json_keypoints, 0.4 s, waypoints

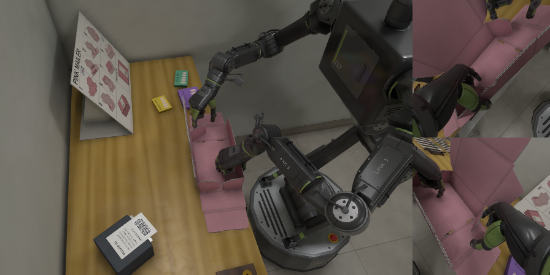R 484 -139 817, 0 25 -97, 89 43 11, 43, tips 15 7 125, 15 86 125, 6 43 75, -10 40 66, -22 39 60. L 435 52 781, -10 4 -99, -94 32 11, 38, tips 15 -11 125, 14 -85 125, 6 -44 70, -10 -41 62, -21 -40 56. Base. Camera 688 620 1680, -17 -62 -77, -97 23 4
{"right": {"points": [483.8, -169.7, 933.6, 455.8, -153.0, 813.9, 512.1, -125.9, 821.0], "thumb": [15.3, 6.8, 124.5], "index": [14.7, 85.8, 124.7], "middle": [6.4, 43.5, 74.6], "ring": [-9.9, 40.2, 66.2], "little": [-21.5, 38.8, 59.6]}, "left": {"points": [446.4, 46.7, 900.8, 407.5, 60.8, 784.5, 462.1, 42.5, 778.4], "thumb": [15.1, -11.5, 124.6], "index": [14.1, -85.0, 125.4], "middle": [6.4, -43.7, 69.9], "ring": [-10.1, -40.5, 61.8], "little": [-21.4, -39.8, 56.2]}, "base": [0.0, 0.0, 0.000]}

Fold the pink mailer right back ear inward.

{"right": {"points": [502.1, -116.2, 922.2, 474.2, -99.6, 802.4, 530.4, -72.3, 809.6], "thumb": [15.7, 7.3, 124.5], "index": [15.8, 86.5, 125.7], "middle": [6.4, 43.5, 74.7], "ring": [-9.9, 40.3, 66.3], "little": [-21.3, 38.8, 59.6]}, "left": {"points": [445.6, 48.1, 892.8, 404.3, 63.2, 777.7, 457.1, 45.6, 770.1], "thumb": [14.9, -11.7, 124.6], "index": [15.3, -82.9, 125.4], "middle": [6.3, -43.7, 71.9], "ring": [-9.7, -40.7, 63.1], "little": [-21.3, -39.1, 57.5]}, "base": [0.0, -0.1, -0.001]}
